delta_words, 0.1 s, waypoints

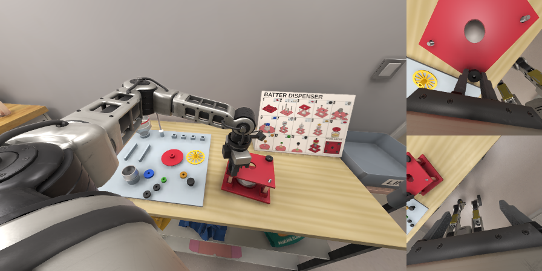R 338 201 60, 0 100 0, 78 0 -63, 110. L 108 411 311, 0 100 0, 13 0 -99, 27. Base. Head 39 39. Camera 530, 0 63 78, 100 0 0

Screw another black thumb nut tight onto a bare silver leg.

R down 1 near 1 L right 1 cw 27 close 11 B500500500 E499500
